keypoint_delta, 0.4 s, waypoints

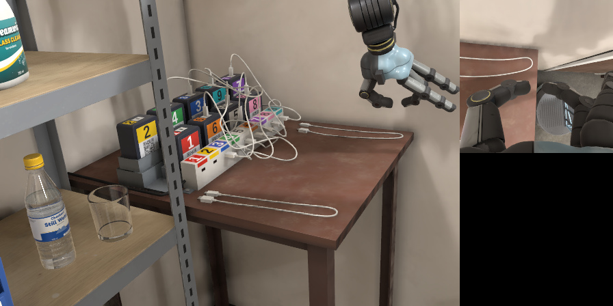R 383 377 1159, 34 89 31, 84 -13 -53, 19, tips 0 -23 157, 30 125 157, 0 20 160, -30 125 157. Base. Camera 484, -3 37 93, 100 9 0

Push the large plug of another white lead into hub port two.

R531599553502500497495502502t500500500i500500500m500500500r500500500 B500500500
